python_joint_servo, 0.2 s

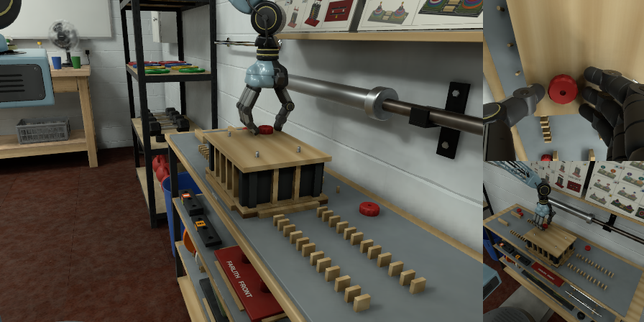R joints -42 56 -52 108 60 49 151, 697 38 158, 0 1 -100, -97 23 0, 52, tips 0 -39 176, 30 36 178, 0 36 179, -30 36 178. Torso joints 585. Camera 180 -799 389, 44 83 -33, 89 -46 1
arm.servo_j([-0.734, 0.973, -0.913, 1.888, 1.050, 0.855, 2.631])
arm.gripper.move(0.052)
arm.move_thumb(0.000, -0.039, 0.176)
arm.move_index(0.030, 0.036, 0.178)
arm.move_middle(0.000, 0.036, 0.179)
arm.move_ring(-0.030, 0.036, 0.178)
torso.move(0.585)

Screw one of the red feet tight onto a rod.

arm.move_index(0.030, 0.035, 0.178)
arm.move_middle(0.000, 0.036, 0.178)
arm.move_ring(-0.030, 0.035, 0.178)
